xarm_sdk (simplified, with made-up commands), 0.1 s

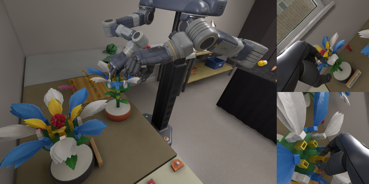R 464 88 264, 11 -41 -90, 95 30 -2, 2, tips 15 35 124, 16 60 125, 7 45 63, -10 43 56, -22 42 51. L 523 379 405, 31 -15 -94, -84 41 -35, 19, tips 15 -23 125, 15 -71 126, 7 -44 75, -10 -40 66, -21 -39 59. Base. Camera 737 711 625, -48 -67 -57, -84 53 9
right.set_servo_cartesian([463.6, 88.0, 264.2, -178.8, 25.2, 107.9])
right.set_gripper_position(16)
right.move_thumb(14.9, 35.3, 124.2)
right.move_index(15.9, 59.7, 125.4)
right.move_middle(6.9, 44.7, 62.7)
right.move_ring(-10.2, 42.5, 56.2)
right.move_little(-21.6, 41.7, 51.0)
left.set_servo_cartesian([523.2, 378.9, 404.6, -159.8, -0.1, -115.8])
left.set_gripper_position(170)
left.move_thumb(15.4, -23.0, 124.8)
left.move_index(15.2, -70.6, 125.8)
left.move_middle(6.6, -43.8, 74.5)
left.move_ring(-9.7, -40.5, 65.8)
left.move_little(-21.1, -39.0, 59.2)
base.move(0.0, 0.0, 0.0)

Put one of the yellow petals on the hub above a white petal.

right.set_servo_cartesian([463.2, 87.7, 264.4, -178.8, 25.2, 107.9])
right.set_gripper_position(41)
right.move_thumb(13.9, 32.9, 124.2)
right.move_index(14.8, 62.3, 125.4)
right.move_middle(6.9, 44.7, 62.6)
right.move_ring(-10.1, 42.4, 56.1)
right.move_little(-21.3, 41.2, 51.3)
left.set_servo_cartesian([522.9, 379.0, 404.9, -159.8, 0.0, -115.8])
left.set_gripper_position(165)
left.move_thumb(15.4, -23.1, 124.8)
left.move_index(15.2, -70.4, 125.8)
left.move_middle(6.6, -43.9, 74.6)
left.move_ring(-9.8, -40.5, 65.9)
left.move_little(-20.9, -39.0, 59.2)
